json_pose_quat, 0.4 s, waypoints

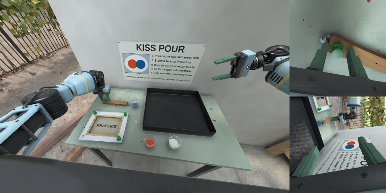R 584 -293 346, -3 94 -34, -2 34 94, 80. L 623 369 40, -1 0 -100, 18 -98 0, 38. Base. Head 6 44. Camera 129 9 580, 72 7 -69, 10 -99 0
{"right": {"position": [0.584, -0.293, 0.346], "rotation": [0.007, 0.016, -0.818, -0.575], "gripper": 0.080}, "left": {"position": [0.623, 0.369, 0.040], "rotation": [0.000, 0.996, 0.091, -0.003], "gripper": 0.038}, "base": [0.000, 0.000, 0.000], "head": [0.104, 0.768]}

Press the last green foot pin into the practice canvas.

{"left": {"position": [0.622, 0.369, 0.041], "rotation": [0.000, 0.996, 0.091, -0.002], "gripper": 0.000}, "head": [0.106, 0.769]}
